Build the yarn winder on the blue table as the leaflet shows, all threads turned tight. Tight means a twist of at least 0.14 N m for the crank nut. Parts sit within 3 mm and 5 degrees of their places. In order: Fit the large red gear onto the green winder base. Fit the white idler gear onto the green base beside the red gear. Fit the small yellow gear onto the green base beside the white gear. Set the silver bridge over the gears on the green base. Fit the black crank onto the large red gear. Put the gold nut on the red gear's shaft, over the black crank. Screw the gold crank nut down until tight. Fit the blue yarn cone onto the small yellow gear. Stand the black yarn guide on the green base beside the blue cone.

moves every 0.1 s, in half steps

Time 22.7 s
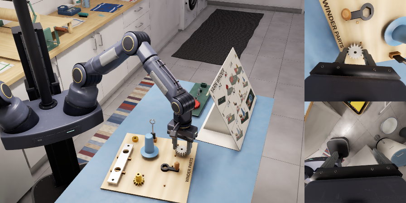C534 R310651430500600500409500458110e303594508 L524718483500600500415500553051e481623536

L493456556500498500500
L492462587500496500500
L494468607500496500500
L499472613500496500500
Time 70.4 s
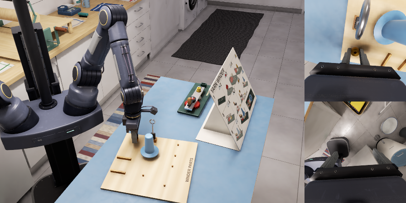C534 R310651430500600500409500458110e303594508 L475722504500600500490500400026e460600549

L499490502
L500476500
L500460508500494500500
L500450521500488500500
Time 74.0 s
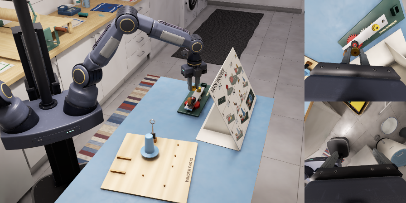C534 R310651430500600500409500458110e303594508 L544697565500600500594500535026e472607559

L497498501
hold
L497500501
L498514499499500502500
L498530499
L498536499
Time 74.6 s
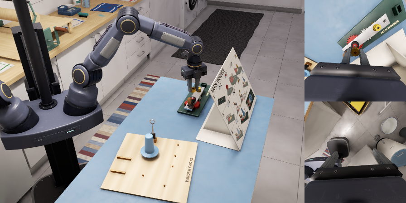C534 R310651430500600500409500458110e303594508 L544699565500600500594500535026e474608558

L497530501498500499500
L497522501
L499514502
L500510500
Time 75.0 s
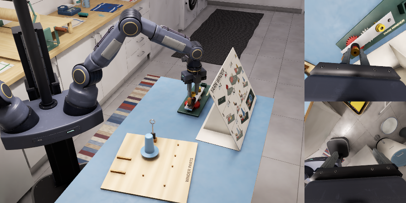C534 R310651430500600500409500458110e303594508 L544706565500600499594501535026e476610558

L497508501
L497508501
L497508501
hold
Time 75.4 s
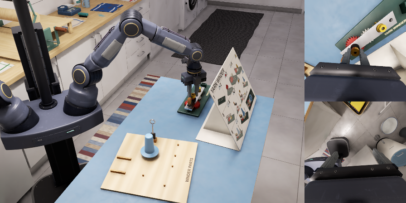C534 R310651430500600500409500458110e303594508 L544708565500600499594501535026e476610557

hold
L497502501500542500500
L497502501500584500500
L497502501500606500500
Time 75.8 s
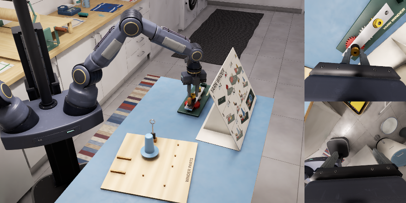C534 R310651430500600500409500458110e303594508 L544708565500600499600500509026e476610559

L497502501500610500500
L497502501498610499500
L497502501498610499500
L497502501498610499500
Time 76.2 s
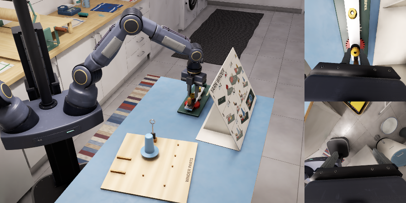C534 R310651430500600500409500458110e303594508 L544708565499600499577500436026e476610563

L497502501499608497500
L498502499499610497500
L498502499498608499500
L497502501498608499500
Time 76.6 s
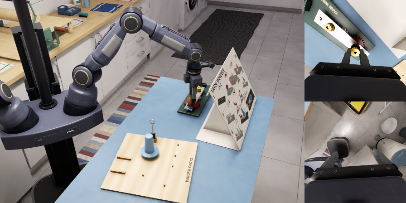C534 R310651430500600500409500458110e303594508 L544708565499600499512500401026e476610567

L497502501498610499500
L499502502498610499500
L499502502498610499500
L500502500498608499500
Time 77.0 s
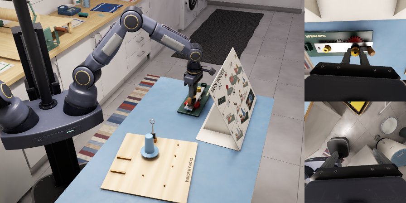C534 R310651430500600500409500458110e303594508 L544708565499600499440499420026e476610570

L500502500498610499500
L498502499498610499500
L500502500498610499500
L500502500498612499500
